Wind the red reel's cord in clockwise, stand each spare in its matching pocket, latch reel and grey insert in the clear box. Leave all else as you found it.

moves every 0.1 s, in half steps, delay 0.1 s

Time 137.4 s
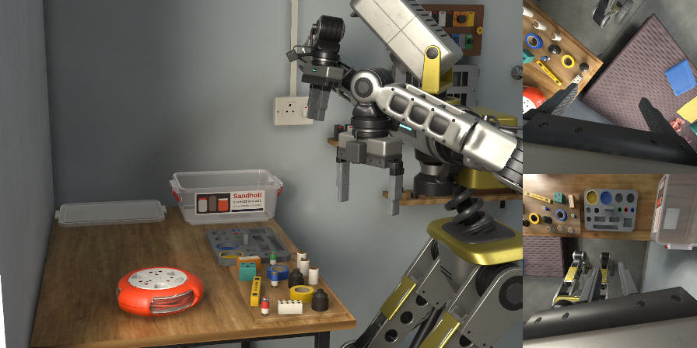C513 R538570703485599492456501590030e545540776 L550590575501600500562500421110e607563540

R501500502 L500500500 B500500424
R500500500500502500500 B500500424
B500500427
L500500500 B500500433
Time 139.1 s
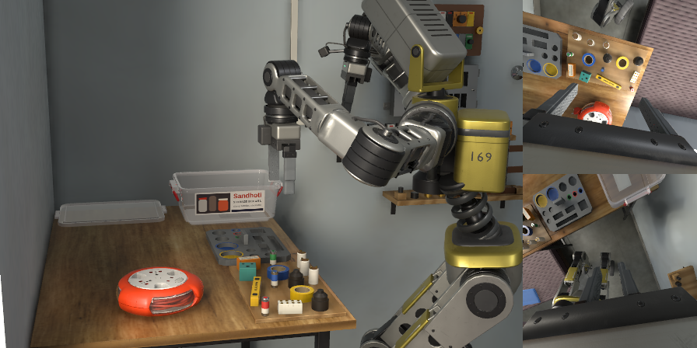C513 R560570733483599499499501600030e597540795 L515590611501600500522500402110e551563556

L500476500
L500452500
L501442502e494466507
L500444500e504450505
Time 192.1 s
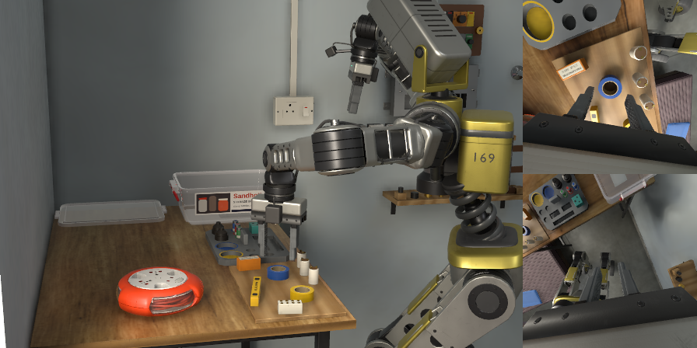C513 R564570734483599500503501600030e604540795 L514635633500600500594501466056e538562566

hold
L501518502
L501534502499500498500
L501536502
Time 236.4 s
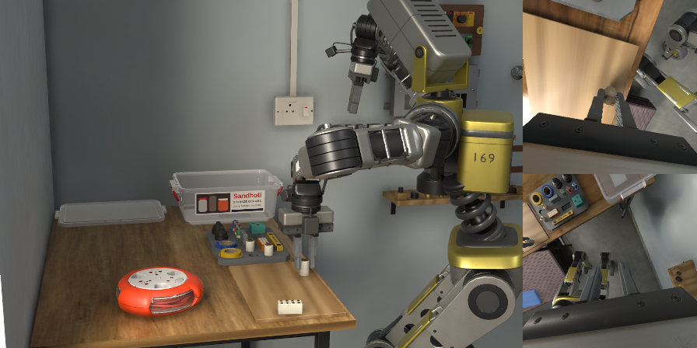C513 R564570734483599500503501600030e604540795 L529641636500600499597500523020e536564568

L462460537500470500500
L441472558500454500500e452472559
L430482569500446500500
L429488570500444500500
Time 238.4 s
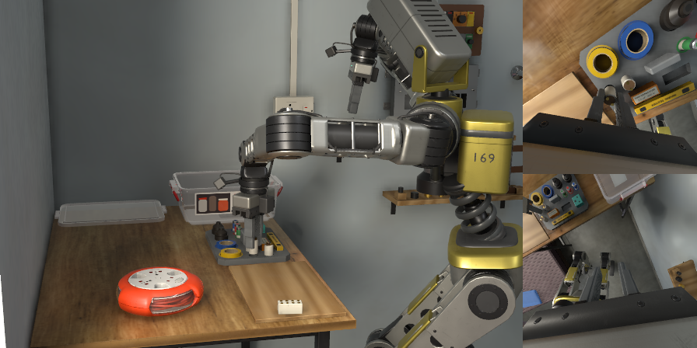C513 R564570734483599500503501600030e604540795 L501639663500600499554501584020e517561597

L500506500
L500508500
L500510500
L500512500
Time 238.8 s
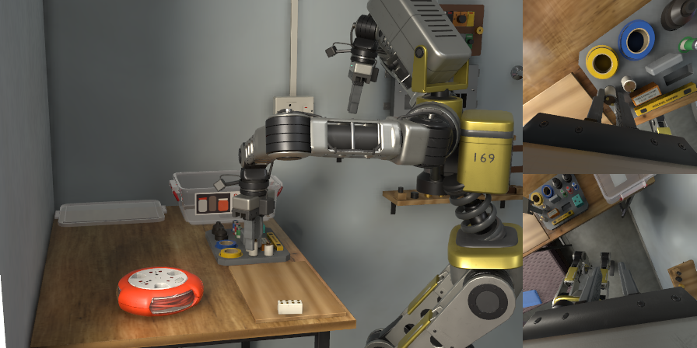C513 R564570734483599500503501600030e604540795 L501640663500600499554501584020e517562598

L500512500
L500510500
L500506500
hold
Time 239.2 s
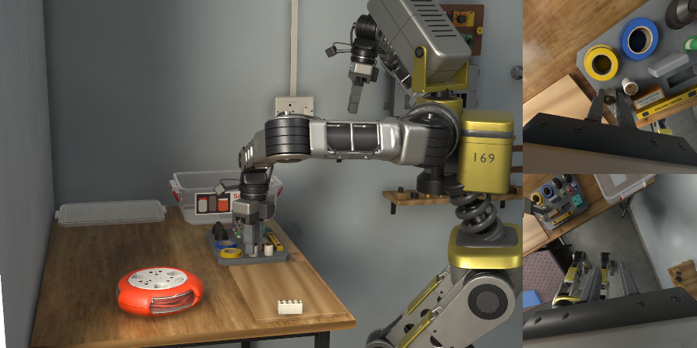C513 R564570734483599500503501600030e604540795 L501642663500600499554501584020e517563598

hold
L500502500500500500507
hold
hold
hold
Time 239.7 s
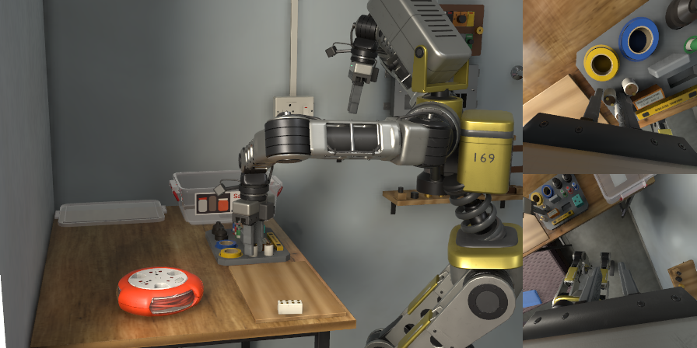C513 R564570734483599500503501600030e604540795 L501643663500600499554501584027e517563598

L502494499
L502468499e504478494
L501444488500504500504e510466482
L510444449500518500500
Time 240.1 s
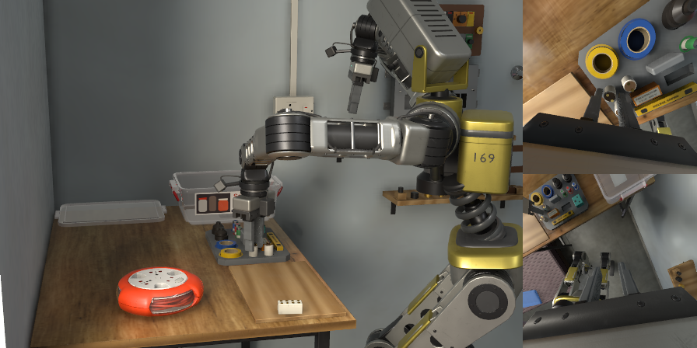C513 R564570734483599500503501600030e604540795 L501638663500600499554501584027e517562598

L522462409500530500507
L528484384502538499500
L529500375499542498505
L528508373499544498500
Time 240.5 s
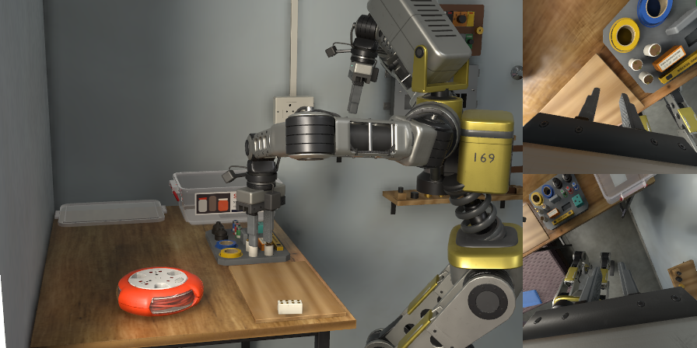C513 R564570734483599500503501600030e604540795 L505632647500600500569500572036e526558580

L529510375499544498505
L531510374500544500500
L529510375500544500504
L528510373497542499500
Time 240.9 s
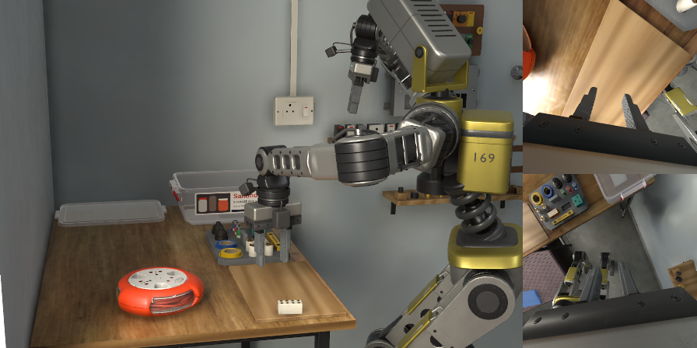C513 R564570734483599500503501600030e604540795 L512634617500600501590500543050e547565559

L528510378497542499505
L525510392500538500500
L520512409500530500500e583530484
L515518436499522498500
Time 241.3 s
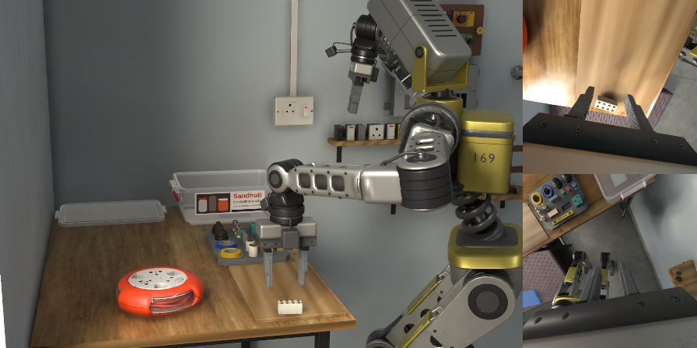C513 R564570734483599500503501600030e604540795 L517636593500600501599500516055e572572549

L510522458497514499500
L504514480498508501500
L502504495
L500500500500500500500
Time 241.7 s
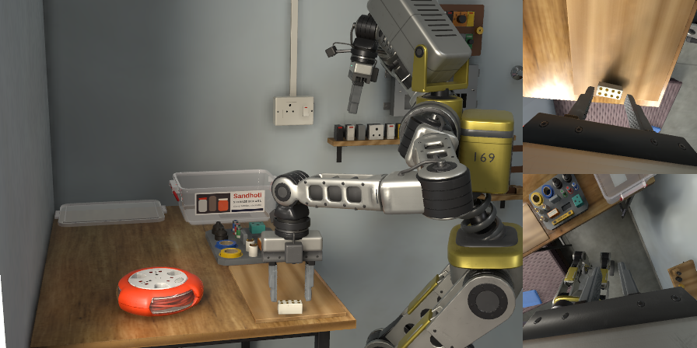C513 R564570734483599500503501600030e604540795 L519639585500600500600500507055e580575548

hold
hold
L498500501
L496506502
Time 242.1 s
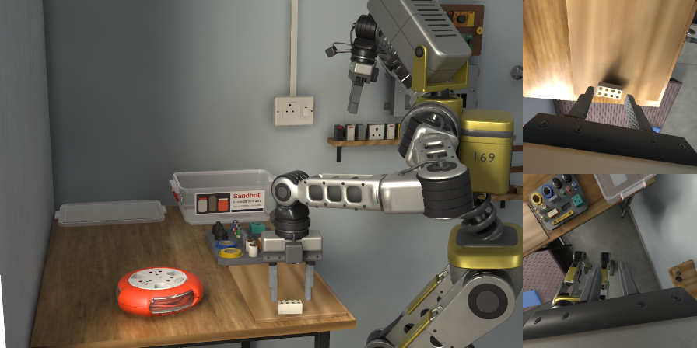C513 R564570734483599500503501600030e604540795 L519639585500600500600500507055e580575548

L497514503
L499516503
L501512502
L500508500
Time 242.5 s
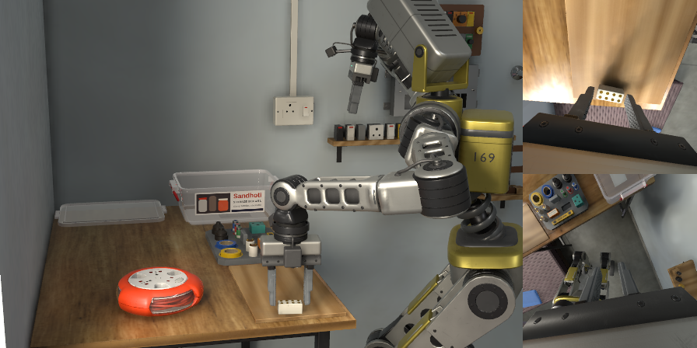C513 R564570734483599500503501600030e604540795 L519642586500600500600500507055e579574548

L500504500
hold
L500500500500500500488
hold
hold
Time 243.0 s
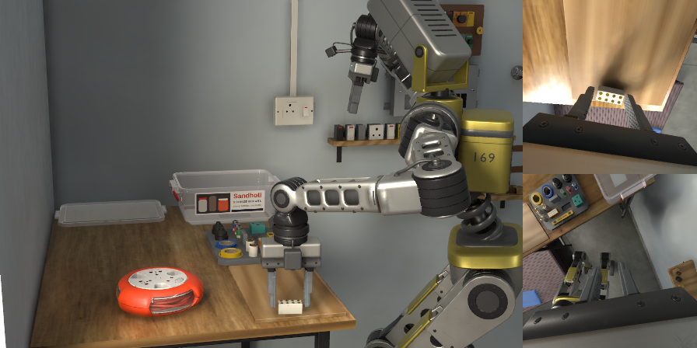C513 R564570734483599500503501600030e604540795 L519642586500600500600500507055e578574548

hold
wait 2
L501472502
L500448509500504500500
L494446545500518500500
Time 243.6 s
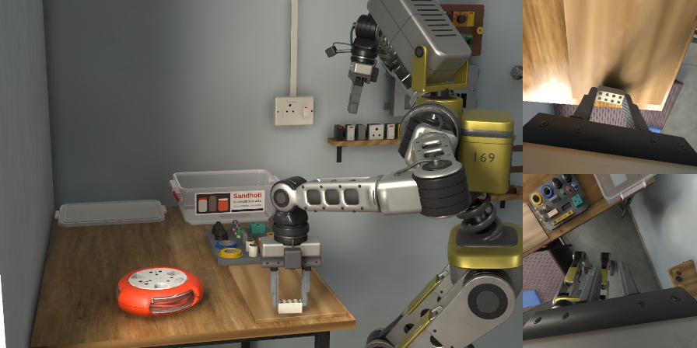C513 R564570734483599500503501600030e604540795 L519640586501600500600499507045e579574548

L486458585500532500500
L482476611500542500500
L483492622500546500500
L484500624500546500500
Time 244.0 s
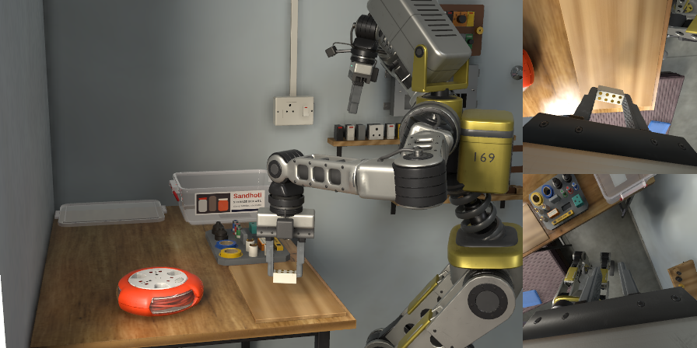C513 R564570734483599500503501600030e604540795 L516631601500600500599500487045e567570550

L481502623500546500500e383458562
L481502623502546499500e386458578
L481500623502546499500e393464593
L482502625502546499500e404478599
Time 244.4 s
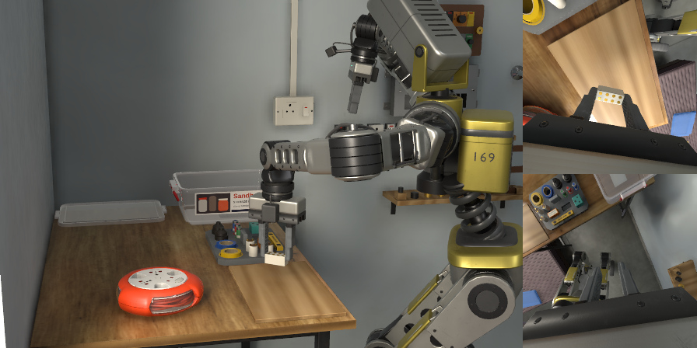C513 R564570734483599500503500600030e604540795 L513631627500600499589499454045e542562563

L482502625501548502500e416480606
L482502625501548502500
L481498623503546501500
L483500622502546499500
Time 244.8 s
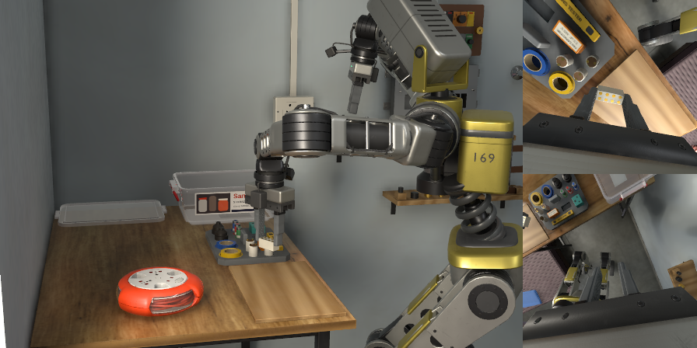C513 R564570734483599500503500600030e604540795 L509632653500600499568499426045e523558586

L483502622500546500500
L481504618501544502500
L483506609503542501500
L487510587502534499500e492510585
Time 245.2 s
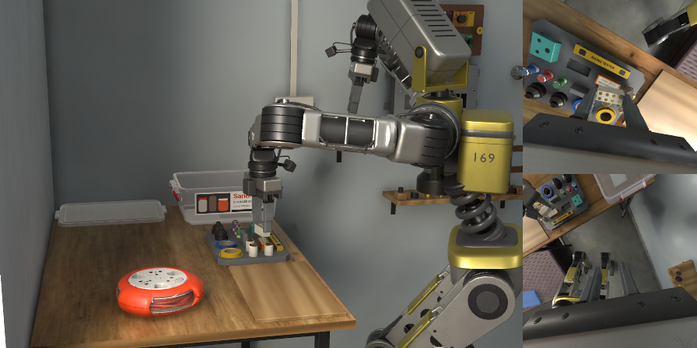C513 R564570734483599500503500600030e604540795 L506632676500600499543499410045e515559611

L490518566500526500500
L493530538501514502500
L496538515501506502500
L496528502
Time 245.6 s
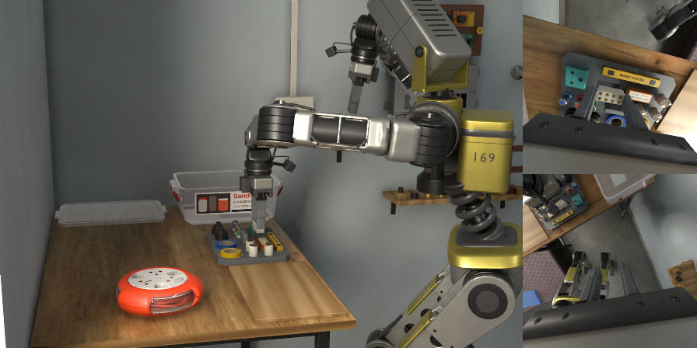C513 R564570734483599500503500600030e604540795 L504636694500600499521499402045e514562626

hold
hold
hold
hold
hold
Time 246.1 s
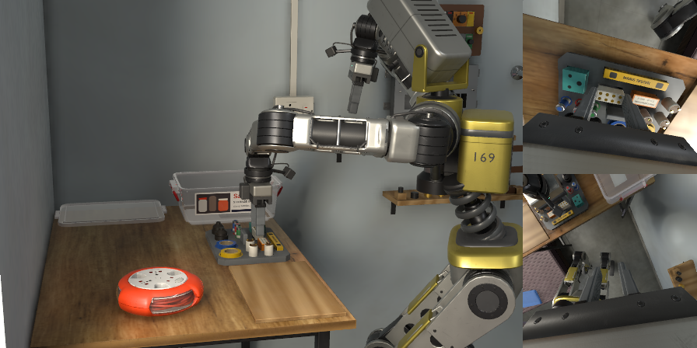C513 R564570734483599500503501600030e604540795 L503640694500600500520500402045e513564626

hold
L501500502
L501502502
L501504502
L500506500
L500508500
L500510500
